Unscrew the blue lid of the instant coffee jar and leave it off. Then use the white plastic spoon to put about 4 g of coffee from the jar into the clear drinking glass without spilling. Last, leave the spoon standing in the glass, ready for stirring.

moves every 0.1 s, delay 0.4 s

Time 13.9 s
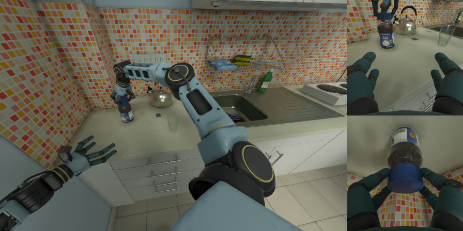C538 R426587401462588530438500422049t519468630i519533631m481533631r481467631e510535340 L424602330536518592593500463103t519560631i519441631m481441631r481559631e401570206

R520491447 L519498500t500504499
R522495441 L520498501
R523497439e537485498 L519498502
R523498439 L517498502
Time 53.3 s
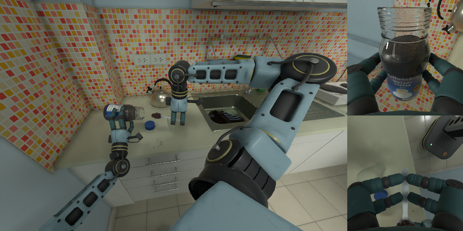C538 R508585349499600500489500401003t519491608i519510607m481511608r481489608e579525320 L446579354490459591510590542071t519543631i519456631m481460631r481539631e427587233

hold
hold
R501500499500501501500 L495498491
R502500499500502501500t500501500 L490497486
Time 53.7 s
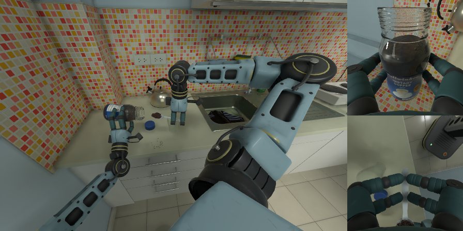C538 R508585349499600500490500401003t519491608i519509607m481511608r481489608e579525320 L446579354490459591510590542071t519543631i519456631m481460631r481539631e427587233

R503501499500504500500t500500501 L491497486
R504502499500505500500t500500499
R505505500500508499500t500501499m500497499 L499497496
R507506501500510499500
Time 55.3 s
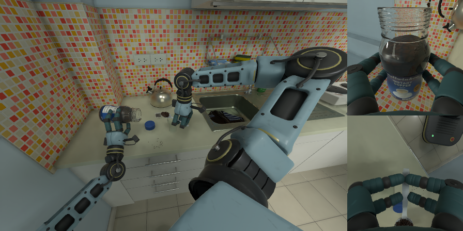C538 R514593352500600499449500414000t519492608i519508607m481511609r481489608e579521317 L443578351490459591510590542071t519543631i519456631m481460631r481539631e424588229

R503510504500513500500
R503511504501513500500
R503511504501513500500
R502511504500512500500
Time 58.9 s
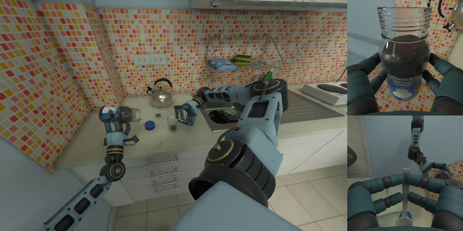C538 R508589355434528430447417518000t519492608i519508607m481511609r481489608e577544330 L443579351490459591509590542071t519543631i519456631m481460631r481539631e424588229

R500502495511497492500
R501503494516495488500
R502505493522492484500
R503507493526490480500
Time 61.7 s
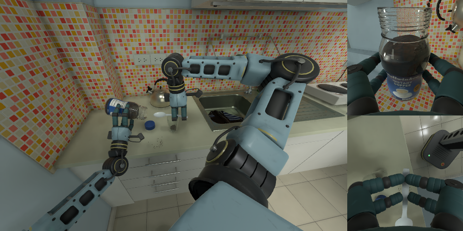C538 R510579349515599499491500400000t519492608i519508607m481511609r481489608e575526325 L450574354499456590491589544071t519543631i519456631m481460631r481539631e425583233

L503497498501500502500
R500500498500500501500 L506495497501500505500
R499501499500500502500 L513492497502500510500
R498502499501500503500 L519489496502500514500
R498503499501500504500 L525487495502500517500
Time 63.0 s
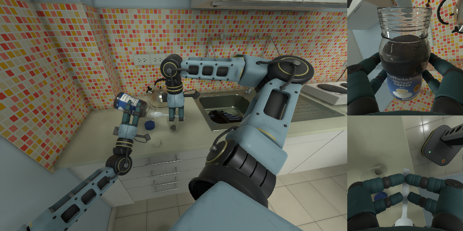C538 R505580349512599499491500400000t519492608i519508607m481511609r481489608e570528329 L461569353511454588468583546071t519543631i519456631m481460631r481539631e424581235

R485509500501500510500
R486510500502500513500
R487510500502500514500e511526505
R486509500502500514500e512529505 L500499498500500499500
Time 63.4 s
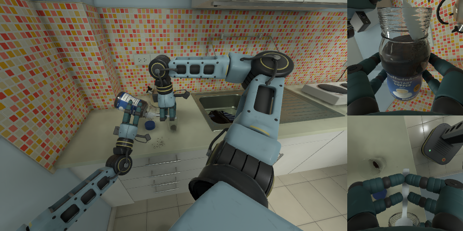C538 R497581350511599499491500400000t519492608i519508607m481511609r481489608e565525332 L461569353511455588467582546071t519543631i519456631m481460631r481539631e425580234

R486508499502500514500e511529504 L499500498500500497500
R488505499502500512500 L498502498500500495500
R492501499501500509500 L497504498500500492500
R500496498499500503500 L496507499499500489500
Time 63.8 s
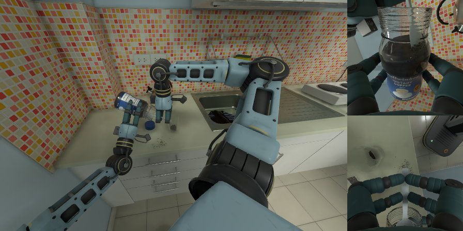C538 R491586351495600501491500400000t519492608i519508607m481511609r481489608e568533333 L461569353511455589468583546071t519543631i519456631m481460631r481539631e425580234

R508492497497500497500 L496509499499500485500
R515490496495499490500 L496510499499500484500
R518490496494499486500e489487503 L497511499499500483500
R518491496498500484500e489482501 L497510498498500484500
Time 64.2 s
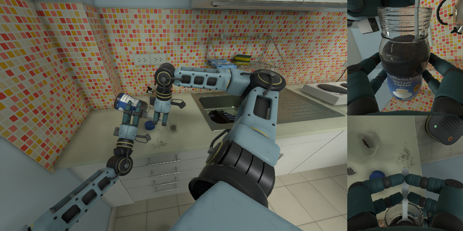C538 R487587351484599502491500400000t519492608i519508607m481511609r481489608e571539333 L460571353508455589473585546071t519543631i519456631m481460631r481539631e426582234

R518492496503500485500e492480498 L498510498498500484500
R519493496507500488500 L498509498499500486500
R521495496508500491500 L499507498499500488500
R523498496505500497500e517503490 L500505498499500491500
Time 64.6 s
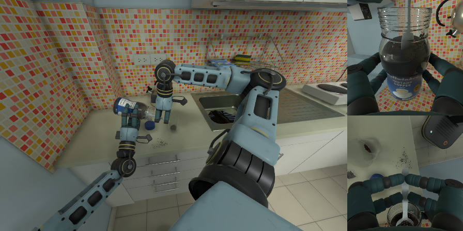C538 R493584350497600496491496401000t519492608i519508607m481511609r481489608e568535334 L458575353498456590492589544071t519543631i519456631m481460631r481539631e429586234

R524501496501500503500e524507485 L500503499500500494500
R524503496497500506500 L499501499500500496500
R522504495496500507500 L497500499
R515503496497500505500 L490499499
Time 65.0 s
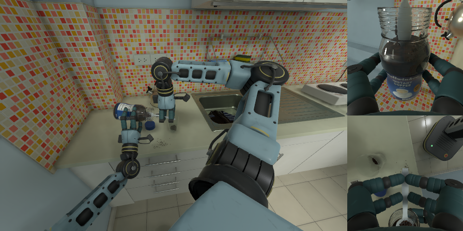C538 R499582350508600503491504401000t519492608i519508607m481511609r481489608e570533332 L457579353492458590505590542071t519543631i519456631m481460631r481539631e431589234

R508502496499500503500 L482498500500500499500
R503502498 L476497500
R501502498500500501500 L475497501
L478497500
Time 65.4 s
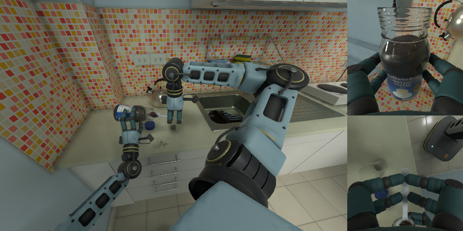C538 R507584349501600501490501400000t519492608i519508607m481511609r481489608e578531324 L456579353490459591509590542071t519543631i519456631m481460631r481539631e431590234

R501501498 L484497500e494492501
R501500498 L491498499
hold
hold
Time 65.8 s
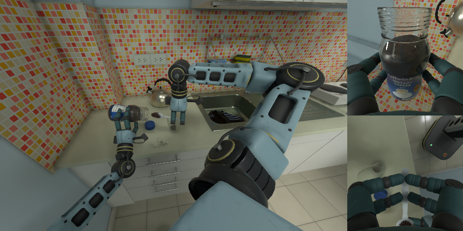C538 R508585349499600500490500400000t519492608i519508607m481511609r481489608e580531322 L448579354490459591510590542071t519543631i519456631m481460631r481539631e429588233

hold
hold
hold
R501499498 L495497491
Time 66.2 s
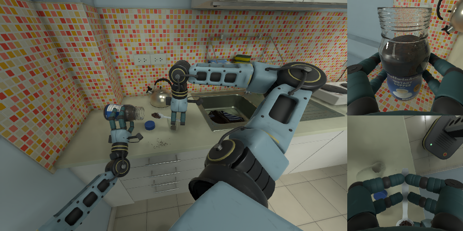C538 R508585349499600500490500400000t519492608i519508607m481511609r481489608e580531322 L446579354490459591510590542071t519543631i519456631m481460631r481539631e427587233

R502500499500502500500 L490497486
R503501499500504500500 L490497486
R504502499500506500500
R505504500500508500500
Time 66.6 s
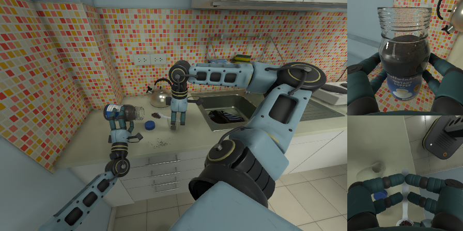C538 R508585349499600500490500400000t519492608i519508607m481511609r481489608e580530322 L445579354490459591510590542071t519543631i519456631m481460631r481539631e427587232

R507505501500510500500
R508507502500512500500
R508508502500514499500
R508509502500516499500
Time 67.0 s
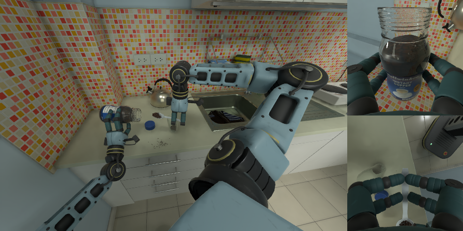C538 R509586349499600500484500401000t519492608i519508607m481511609r481489608e581530321 L443579351490459591510590542071t519543631i519456631m481460631r481539631e424587229

R508509503500517499500
R508510503501518499500
R508510504501518499500
R507510504501518500500
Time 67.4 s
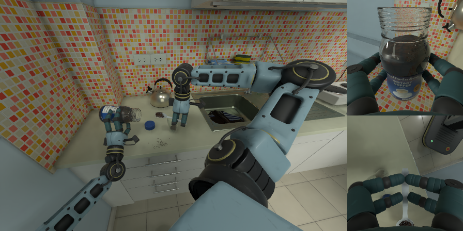C538 R511589350500600500469500405000t519492608i519508607m481511609r481489608e581528319 L443579351490459591510590542071t519543631i519456631m481460631r481539631e423587229

R506510505500518500500
R505510505500517500500
R505511504500516500500
R504511504501515500500
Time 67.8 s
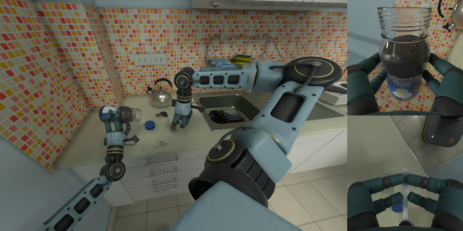C538 R514593352501600500450500414000t519492608i519508607m481511609r481489608e581526318 L443579351490459591510590542071t519543631i519456631m481460631r481539631e423587229

R503511504501514500500
R502512504500513500500
R502511504499512500500
R500508502496511502500
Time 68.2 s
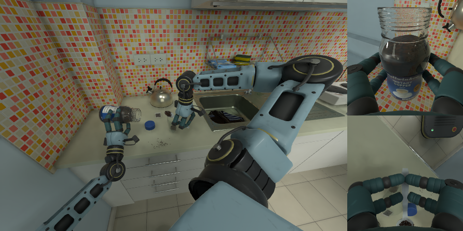C538 R515597354500600500434500425000t519492608i519508607m481511609r481489608e581525318 L443579351490459591510590542071t519543631i519456631m481460631r481539631e423587229

R498503499492509505500
R496498496487508508500
R495495494484507510500
R494493494481506510500
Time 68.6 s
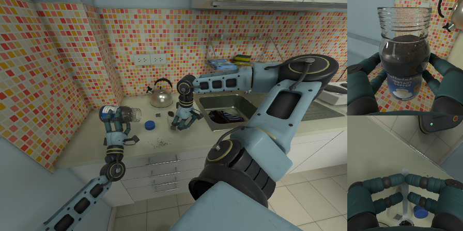C538 R516600356500600499424499435000t519492608i519508607m481511609r481489608e580526320 L443579351490459591510590542071t519543631i519456631m481460631r481539631e423587229

R494492494481506510500
R494491495480506510500
R495491495480506510500
R495490496480506510500
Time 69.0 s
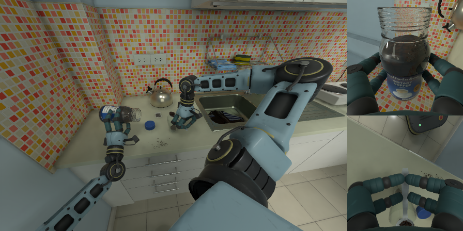C538 R514600355489598481419480445000t519492608i519508607m481511609r481489608e580529321 L443579351490459591510590542071t519543631i519456631m481460631r481539631e423587229

R496490497480506509500
R496491498481506510500
R496492499482506511500
R497493499482506513500
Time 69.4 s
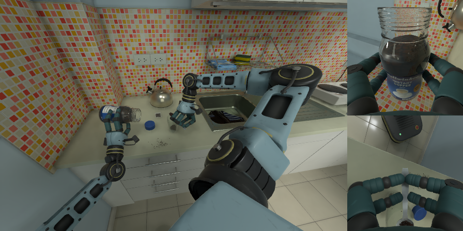C538 R512597353477590463419461456000t519492608i519508607m481511609r481489608e580533323 L443579351490459591510590542071t519543631i519456631m481460631r481539631e423587229

R497494499483507514500
R498494500483507514500
R498494501484507513500
R499494501485506512500
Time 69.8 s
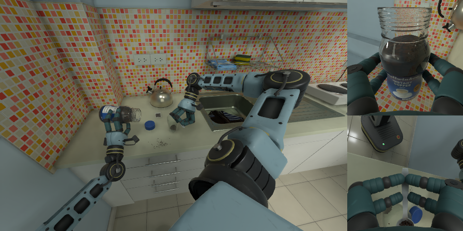C538 R510594353462574444423441475000t519492608i519508607m481511609r481489608e579537326 L443579351490459591510590542071t519543631i519456631m481460631r481539631e423587229

R499495501486506512500
R500495501487505511500
R500496501488504509500
R500496501490503508500
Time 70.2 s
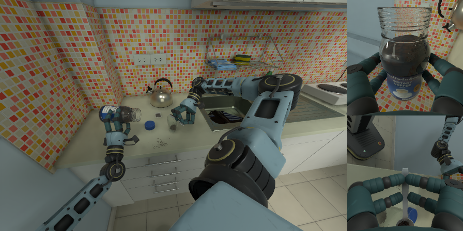C538 R509592353448557436431428491000t519492608i519508607m481511609r481489608e579540327 L443579351490459591510590542071t519543631i519456631m481460631r481539631e423587229

R500497501491503507500
R501497500493503506500
R501497499494502504500
R501498499496501503500
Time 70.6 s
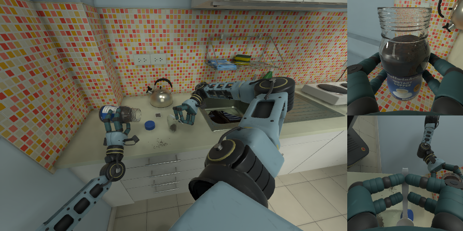C538 R508590354438538431442419508000t519492608i519508607m481511609r481489608e578542329 L443579351490459591510590542071t519543631i519456631m481460631r481539631e423587229

hold
R500499499499500501500
hold
hold
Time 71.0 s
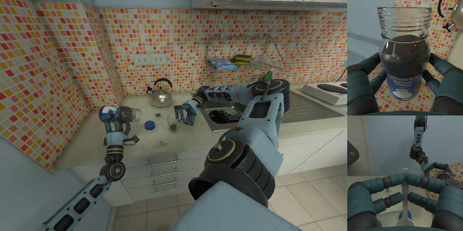C538 R508589355434530431446417515000t519492608i519508607m481511609r481489608e577544330 L443579351490459591510590542071t519543631i519456631m481460631r481539631e423587229

hold
hold
hold
hold
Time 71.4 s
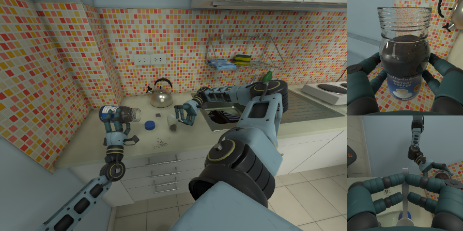C538 R508589355434528430447417517000t519492608i519508607m481511609r481489608e577544330 L443579351490459591510590542071t519543631i519456631m481460631r481539631e423587229

hold
R499498498498502499500 L500499498499500498500
R497496498496504497500 L499501499498500496500
R494494499492507495500 L497505499495501491500
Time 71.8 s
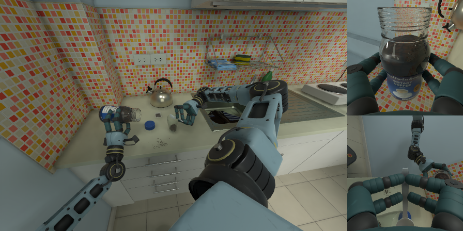C538 R508589355434528430447417517000t519492608i519508607m481511609r481489608e577544330 L443579351490459591510590542071t519543631i519456631m481460631r481539631e423587229

R491492501489510493500 L496509499493501487500
R489492502487512491500 L495513498489502482500
R488492503485513490500e502500498 L494515499487503478500e497504494
R488492504484513491500 L494517499486505475500e495501494
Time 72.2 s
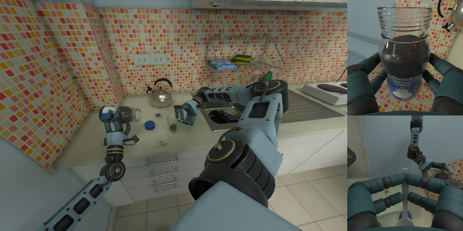C538 R507588355432527432446419523000t519492608i519508607m481511609r481489608e577544330 L442580351489462592514591539071t519543631i519456631m481460631r481539631e423588229

R488492506484514491500 L496516499486506473500e494499495
R489493507484514491500 L497516500487508473500e493496496
R489493508483513492500 L498516500487509473500e491493497
R489494509483513492500 L499515500488509473500e490490498
